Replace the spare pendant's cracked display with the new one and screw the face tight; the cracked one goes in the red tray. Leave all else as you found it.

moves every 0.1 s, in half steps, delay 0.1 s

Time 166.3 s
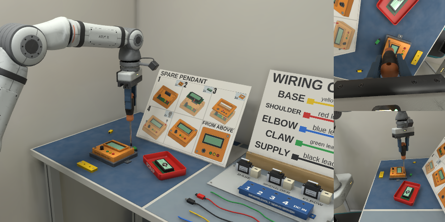C519 R475592537500600500452500412032e414529466

R500502500498614501500
R500502500500612500500
R499502498500612500500
R500502500500614500500
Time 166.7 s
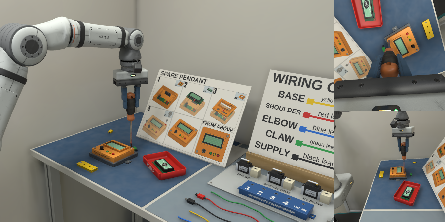C519 R475592537500600500403500477032e414529466

R500502500498614501500
R500502500498612501500
R500502500500612500500
R499502498500612500500
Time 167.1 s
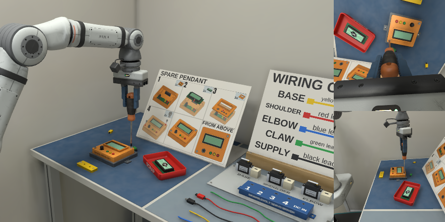C519 R475592537500600500419500558032e414529466

R500502500500614500500
R500502500500614500500
R500502500498612501500
R500502500500612500500
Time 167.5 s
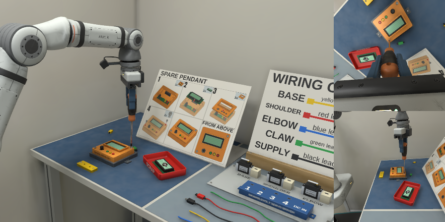C519 R475592537500600500489500599032e414529466

R499502498500614500500
R499502498500614500500
R500502500500612500500
R500502500498612501500
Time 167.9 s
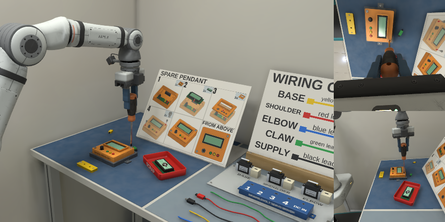C519 R475592537500600500567500574032e414529466

R500502500498612501500
R499502498500614500500
R499502498500614500500
R500502500500612500500
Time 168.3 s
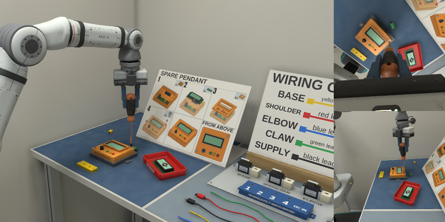C519 R475592537501600500600499498032e414529466

R500500500498604501500
R500494500498566501500
R499488498500516500500
R499490498500454500500
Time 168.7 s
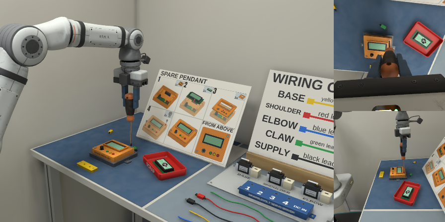C519 R475591537500600500588500452032e414529466

R499494498500406500500
R500498500500386500500
R500498500500384500500
R500500500500382500500
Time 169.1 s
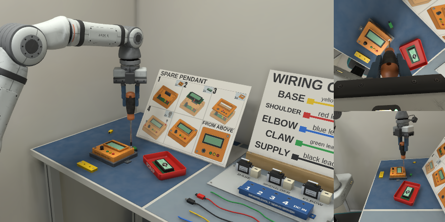C519 R475590537500600500596500527032e414529466

R500500500501382502500
R500500500501382502500
R502498499500380500500
R500498500499380498500
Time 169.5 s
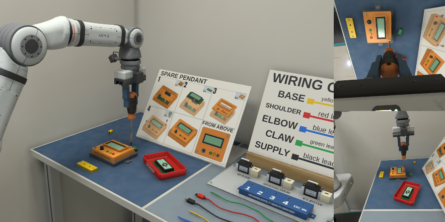C519 R475591537500600500539500592032e414529466

R500500500500382500500
R499500498500382500500
R500500500500382500500
R500498500500382500500
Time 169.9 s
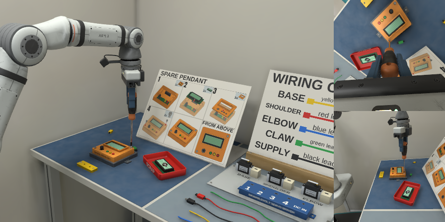C519 R475591537500600500454500589032e414529466

R500498500500382500500
R500498500500380500500
R500498500500380500500
R500500500500382500500
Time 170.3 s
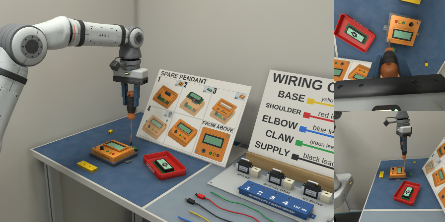C519 R475590537500600500402500520032e414529466

R499500498500382500500
R499500498500382500500
R500498500502380499500
R500498500502380499500
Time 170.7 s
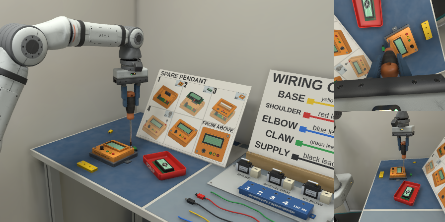C519 R475591537500600500423500436032e414529466

R499500498500390500500
R500506500500432500500
R500512500500484500500
R500508500500544500500
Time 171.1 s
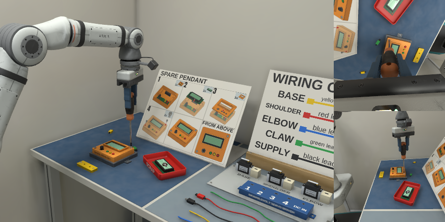C519 R475592537500600500463500407032e414529466

R500502500500592500500
R500502500500614500500
R500502500500618500500
R500502500500620500500
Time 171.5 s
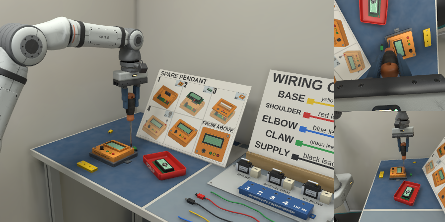C519 R475592537500600500409500459032e414529466

R500502500498620501500
R500502500500618500500
R500502500500618500500
R500502500500618500500
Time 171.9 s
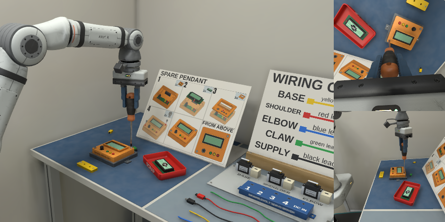C519 R475592537500600500411500545032e414529466

R500502500498620501500
R500502500500620500500
R502502499500618500500
R502502499500618500500
